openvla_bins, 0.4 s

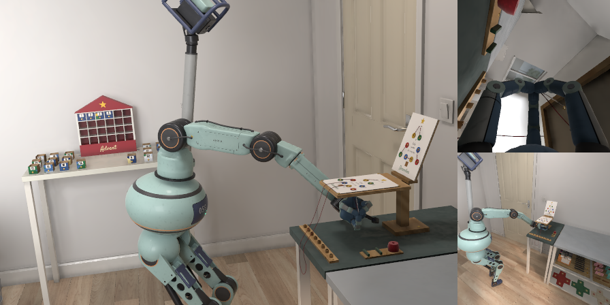R 408 195 1689, -2 6 -100, -6 -100 -6, 0, tips 0 -6 134, 6 4 135, -6 3 135. Base. Camera 1517, -7 -97 -24

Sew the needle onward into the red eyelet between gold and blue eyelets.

123 125 126 128 128 128 0 128 128 128 128 128 128 128 128 128 128 128 128
